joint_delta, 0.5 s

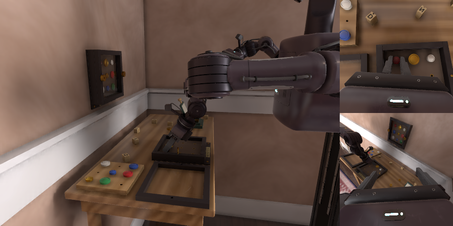R joints 120 137 -72 135 -63 41 -115, 334 -381 350, 80 48 -36, 59 -74 31, 110. L joints 89 14 -102 98 -69 -35 -17, 521 -31 34, 54 -8 -84, -15 -99 0, 21. Torso joints 605. Base. Camera 368 771 383, 17 -95 -25, -98 -17 0

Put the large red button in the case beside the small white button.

R500501501500499501500500 L501500502502496502502520 B500500500
